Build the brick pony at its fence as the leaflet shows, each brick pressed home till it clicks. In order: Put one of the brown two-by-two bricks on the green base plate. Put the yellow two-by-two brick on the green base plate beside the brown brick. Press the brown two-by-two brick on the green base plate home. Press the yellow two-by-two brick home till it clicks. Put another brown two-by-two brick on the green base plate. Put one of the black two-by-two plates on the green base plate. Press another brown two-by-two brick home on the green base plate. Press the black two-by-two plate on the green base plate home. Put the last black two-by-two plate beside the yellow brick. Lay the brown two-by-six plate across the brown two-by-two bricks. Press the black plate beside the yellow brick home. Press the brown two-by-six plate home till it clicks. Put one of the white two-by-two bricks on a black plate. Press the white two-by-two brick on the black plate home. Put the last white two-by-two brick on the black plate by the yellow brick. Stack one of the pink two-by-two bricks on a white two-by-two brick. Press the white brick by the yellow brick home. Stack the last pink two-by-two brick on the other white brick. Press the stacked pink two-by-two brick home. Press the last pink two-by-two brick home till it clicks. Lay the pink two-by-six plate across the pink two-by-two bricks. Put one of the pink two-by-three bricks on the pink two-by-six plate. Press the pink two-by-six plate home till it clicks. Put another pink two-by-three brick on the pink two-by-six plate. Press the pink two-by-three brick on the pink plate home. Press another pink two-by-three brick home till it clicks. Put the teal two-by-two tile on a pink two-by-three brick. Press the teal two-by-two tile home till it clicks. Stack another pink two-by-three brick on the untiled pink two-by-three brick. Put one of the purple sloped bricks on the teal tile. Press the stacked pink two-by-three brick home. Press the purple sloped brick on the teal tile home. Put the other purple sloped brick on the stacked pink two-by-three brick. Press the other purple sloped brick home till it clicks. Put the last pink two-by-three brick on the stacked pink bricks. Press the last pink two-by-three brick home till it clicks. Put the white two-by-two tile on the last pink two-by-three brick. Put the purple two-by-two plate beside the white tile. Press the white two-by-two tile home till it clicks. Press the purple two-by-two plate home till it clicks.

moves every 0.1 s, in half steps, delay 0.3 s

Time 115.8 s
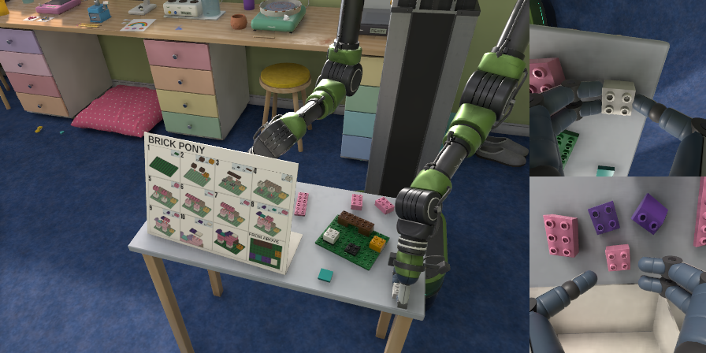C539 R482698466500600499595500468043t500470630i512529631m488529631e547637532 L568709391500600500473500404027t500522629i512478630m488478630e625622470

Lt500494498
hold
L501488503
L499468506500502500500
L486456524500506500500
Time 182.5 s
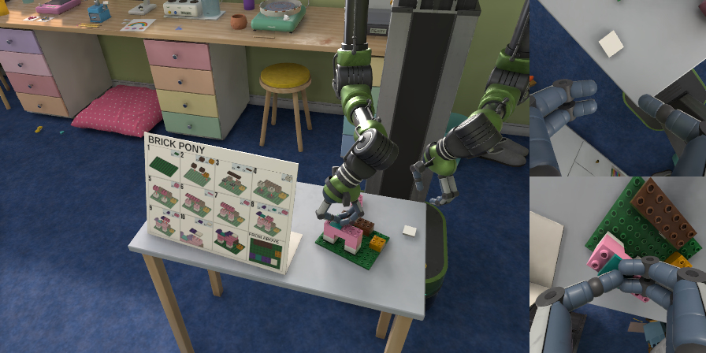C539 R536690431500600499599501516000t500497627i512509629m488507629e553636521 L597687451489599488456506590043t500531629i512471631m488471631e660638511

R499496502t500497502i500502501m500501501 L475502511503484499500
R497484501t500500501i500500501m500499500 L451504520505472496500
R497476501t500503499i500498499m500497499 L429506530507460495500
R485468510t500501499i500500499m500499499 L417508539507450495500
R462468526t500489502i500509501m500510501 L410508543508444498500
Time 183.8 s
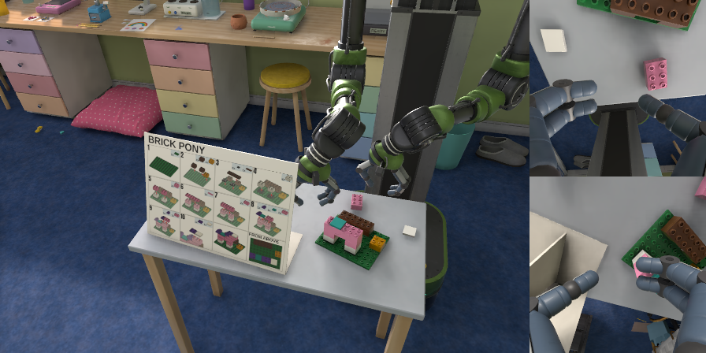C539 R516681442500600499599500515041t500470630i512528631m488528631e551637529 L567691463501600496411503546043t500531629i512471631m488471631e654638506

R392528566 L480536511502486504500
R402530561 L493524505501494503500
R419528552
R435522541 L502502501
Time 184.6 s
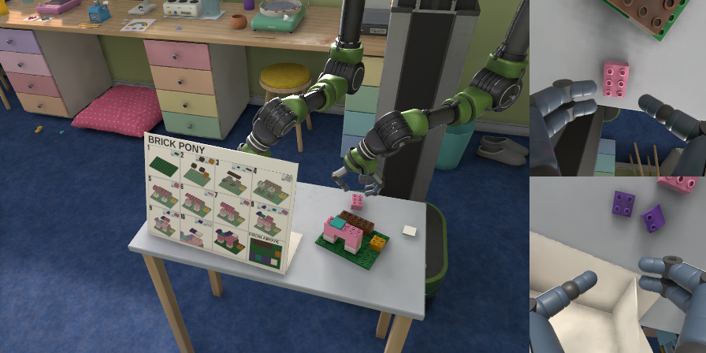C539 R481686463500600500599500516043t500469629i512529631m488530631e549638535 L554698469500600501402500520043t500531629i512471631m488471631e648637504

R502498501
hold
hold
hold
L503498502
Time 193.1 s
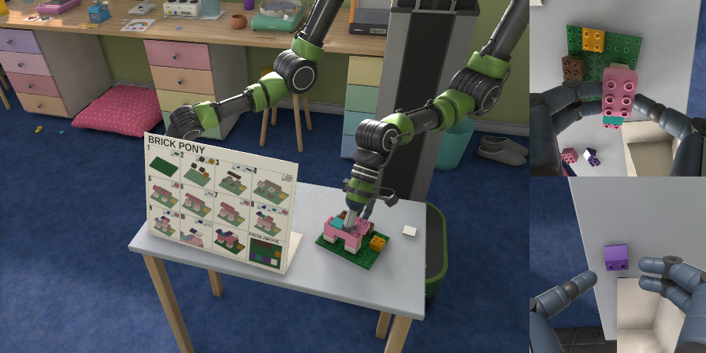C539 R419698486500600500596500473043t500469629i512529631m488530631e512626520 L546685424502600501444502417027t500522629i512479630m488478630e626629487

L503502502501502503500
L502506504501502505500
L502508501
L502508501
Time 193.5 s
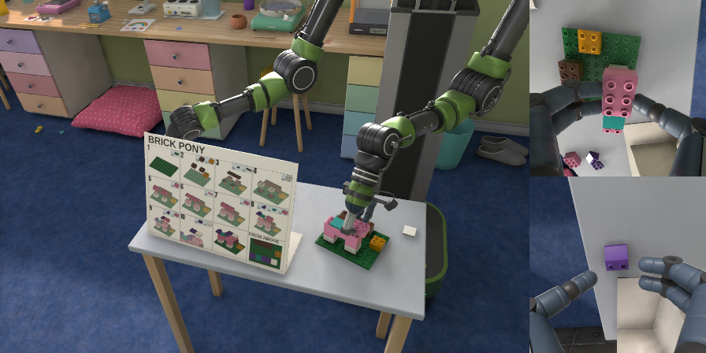C539 R419698486500600500596500473043t500469629i512529631m488530631e512626520 L546686424502600500442501419027t500522629i512479630m488478630e626629487

L502508501
L502510501
L502512501
L502512501
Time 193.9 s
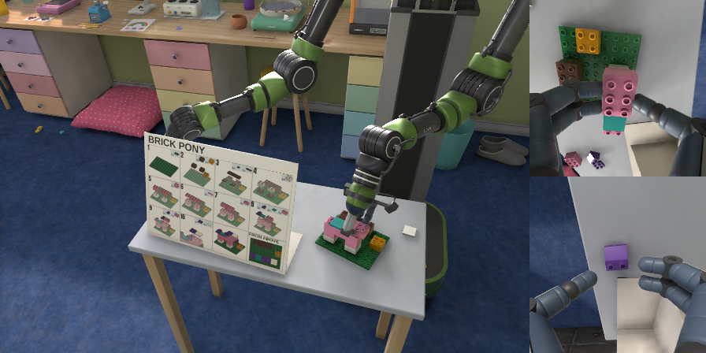C539 R419698486500600500596500473043t500469629i512529631m488530631e512626520 L546688424500600501441501419027t500522629i512479630m488478630e627629487

hold
L503510502
hold
Li500505499
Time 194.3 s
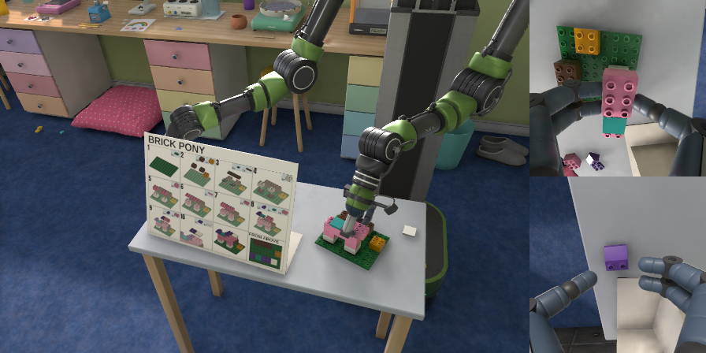C539 R419698487500600500596500473043t500469629i512529631m488530631e512626520 L546689424499600501441500419027t500522629i512479630m488478630e627629487

hold
hold
R500508500 L503504502t500497499i500502499m500503499
R498520499500498500500 L503500502t500499500i500501500m500501500
R498532499 Lt500501500i500499500m500499500
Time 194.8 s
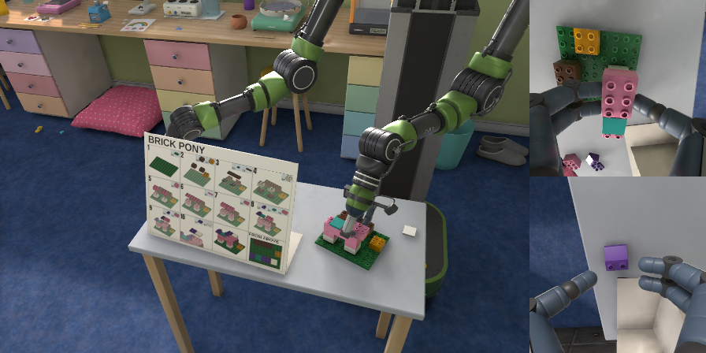C539 R419698486500600500596500474043t500469629i512529631m488530631e512626520 L546689424499600501441500419027t500522629i512479629m488478630e627629487

R498538499502498501500 L502498504t500503500i500497500m500497500
R500538500 L502484504t500503500m500497500
R502532501t500504500i500496500m500496500 L502470501t500499501i500500501m500500501
R503526502t500505500i500495500m500495500 L502464501t500496499i500503500m500503500
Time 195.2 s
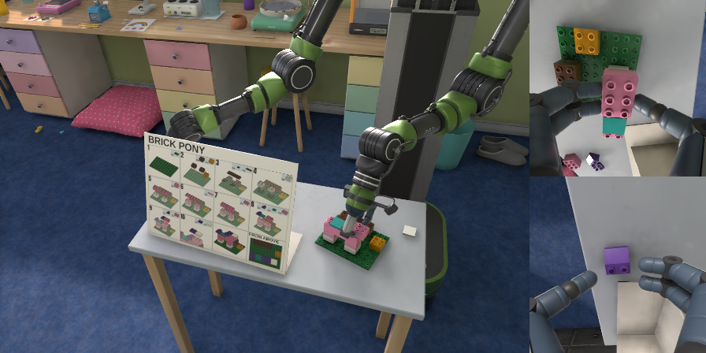C539 R419702486500600500597500474043t500469629i512529631m488530631e511625520 L546689424499600501441501419029t500524629i512477630m488477630e627629487

R503520502t500505500i500495500m500495500 L499470502t500493498i500505499m500505499
R502512501t500505500i500495500m500495500 L498480503498502499500t500498500i500502500m500503500
Rt500505500i500495500m500495500 L496488502t500497501i500504501m500504501
Rt500505500i500495500m500495500 Lt500497501i500504501m500504501
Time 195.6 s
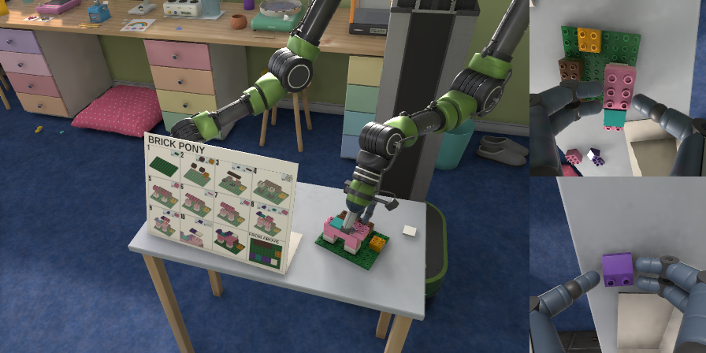C539 R418708486500600501597500475036t500473629i512526631m488526631e509623519 L546685424499600501441500419028t500523629i512477630m488477630e627629487

Rt500501500i500499500m500499500 Lt500496501m500504501
Rt500503498i500498499m500498499 Lt500496500i500505500m500505500
Rt500505497i500496498m500496498 Lt500496500i500505500m500505500
Rt500506497 Lt500495500i500505500m500505500
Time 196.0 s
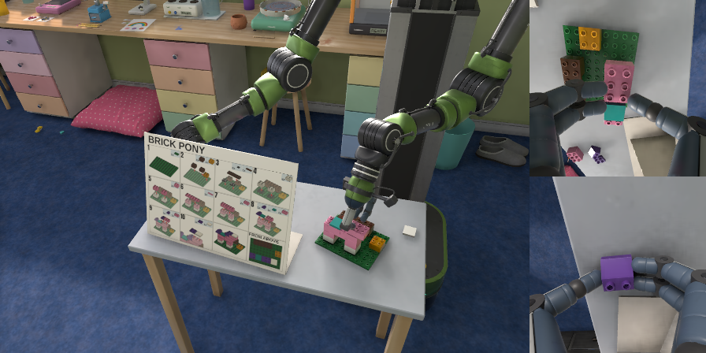C539 R418709486500600500597500475028t500477630i512522631m488522631e508623518 L545683424500600500441500420019t500518629i512482630m488482631e627629487

Rt500507497i500495498m500495498 L502500501t500496500i500505500m500505500
Lt500495500i500505500m500505500
Lt500495500i500505500m500505500
L502500501t500495500i500505500m500505500
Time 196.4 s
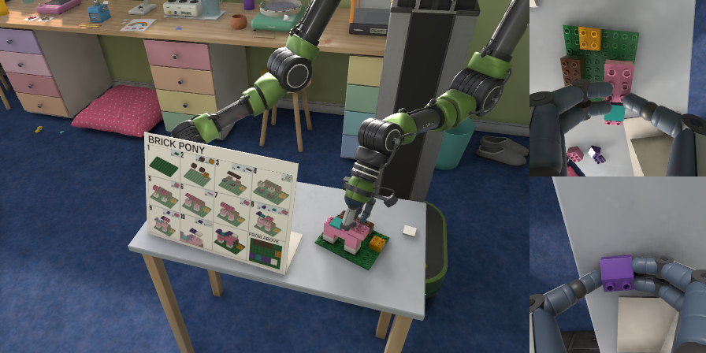C539 R418709486500600500597500475027t500478629i512522630m488522631e508623518 L545683424500600500441500420009t500513629i512487630m488487631e627629487

L503504502t500495500i500505500m500505500
L503510502t500499499i500501499m500502499
L503516502t500496498i500503498m500504498
L505520503t500494496i500505497m500505497
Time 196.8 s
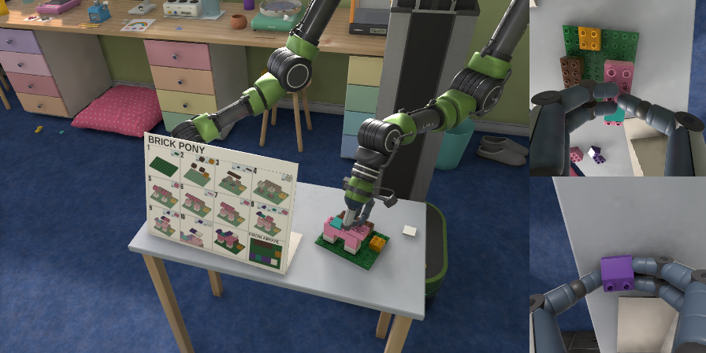C539 R418709486500600500597500475027t500478629i512522630m488522631e508623518 L545684424500600500441500420000t500507629i512493631m488493631e627629487

L507524504
L509526505t500496498i500503499
L507528504
hold
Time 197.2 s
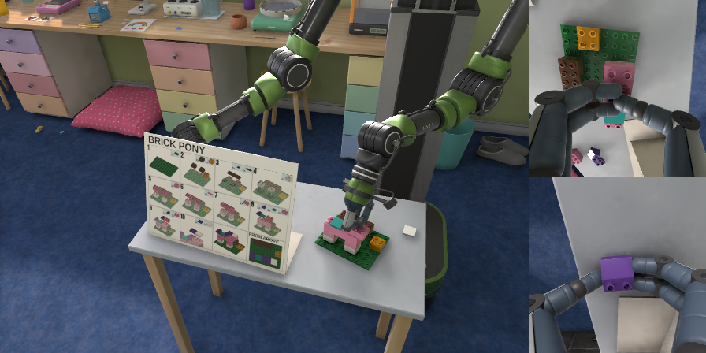C539 R419709486500600500597500475027t500478629i512522630m488522631e508623518 L545685424500600500441500420000t500504627i512496628m488497628e627629487

Lt500497499i500502501
hold
hold
hold
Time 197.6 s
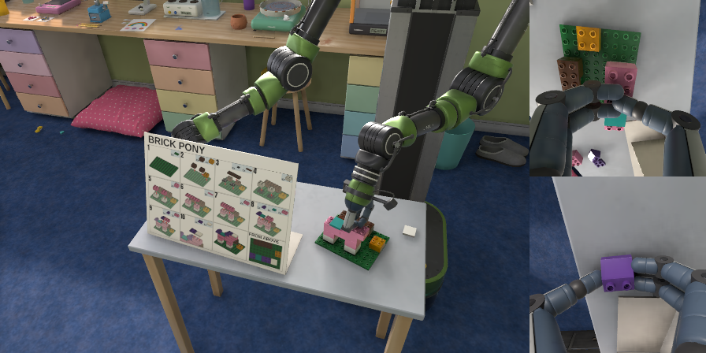C539 R419709486500600500597501475027t500478629i512522630m488522631e508623518 L545686424499600500441499420000t500503626i512497627m488498627e627629487

hold
hold
R500500500
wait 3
R504478498500498500500 L504504500
R514456496500496500500 L503486499
R543442490500488500500 L501474498
R577440487498480499500 L505466503t500497499i500502500m500502500
R604444484498472499500 L526462515500500500500t500504501i500495501m500496501
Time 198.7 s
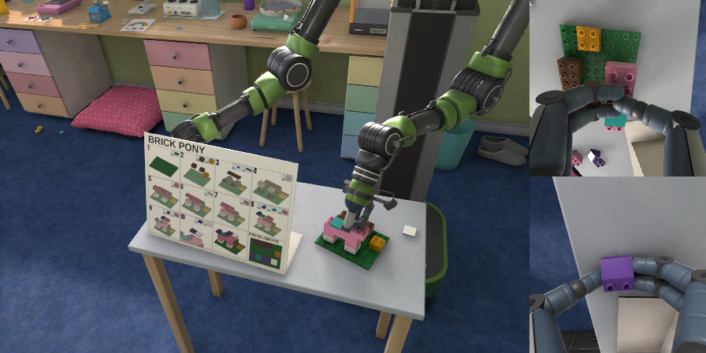C539 R418709486500600500597500475027t500478629i512522630m488522631e508623518 L545686424499600500441499420000t500503627i512497627m488498627e627629487

R618450484498468499500 L550464529t500517502i500485502m500485502
R621456483500466500500 L575466542t500524502i500481501m500480501
R621458480500466500500 L592466549t500522501i500480501m500478501
R622460478501466498500 L604476556i500486500
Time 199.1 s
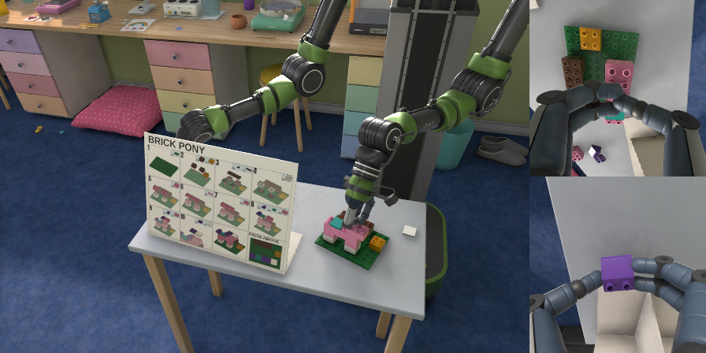C539 R428700484500600500599500484027t500478629i512522630m488522631e521630523 L546682424500600500441500420000t500504628i512496629m488496630e628630488

R622460478499466497500 L609490559m500492500
R622462474499466497500 L609510559
R619464470498466499500 L604524556
R618468465498466499500 L591534551
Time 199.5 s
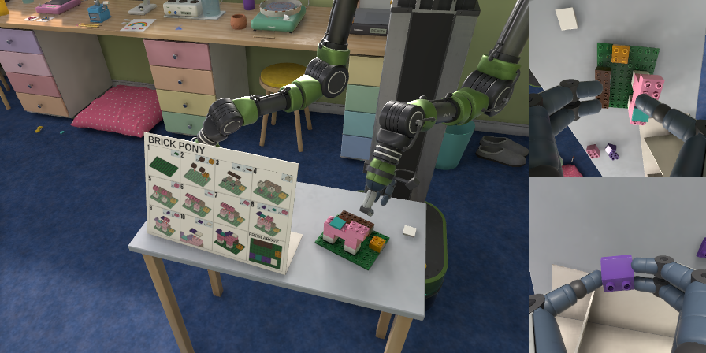C539 R448692481499600500600501504027t500478629i512522630m488522631e538636530 L560676432500600500441500420038t500529630i512474631m488474631e640635496

R616472459499464497500 L579536544
R616478452499464497500 L563532535
R613482445499466497500 L548524526
R610486439498466499500 L529514517
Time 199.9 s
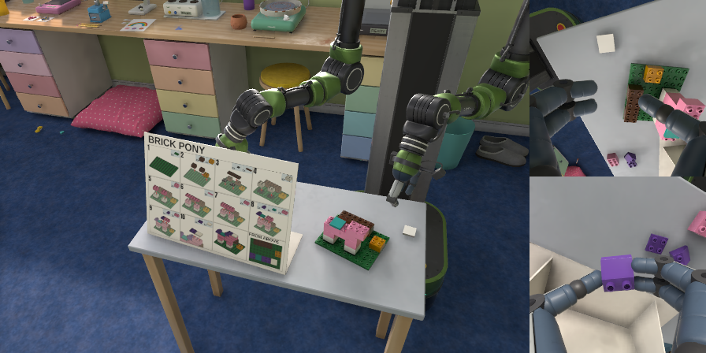C539 R468686476499600500597501523027t500478629i512522630m488522631e550638538 L577679441500600500441500420043t500531630i512471631m488471631e655638507

R607490435499466497500
R606494430499466497500
R603498426499466497500
R601498422498466499500
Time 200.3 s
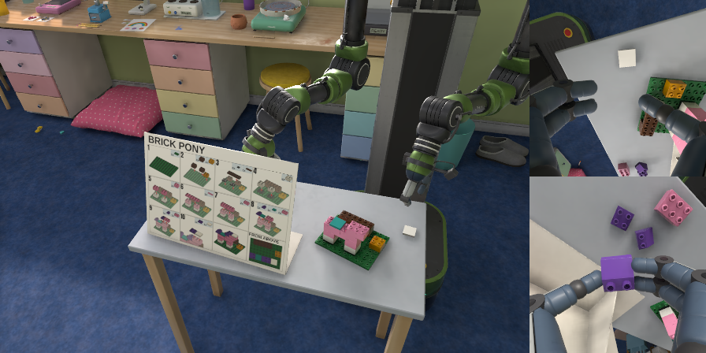C539 R487683467500600499591500543027t500478629i512522630m488522631e555638543 L586684446500600500441500420043t500531630i512471631m488471631e664638513

R601498422498466499500
R601498422498468499500t500505498
R600500424499468497500
R591504431499470497500
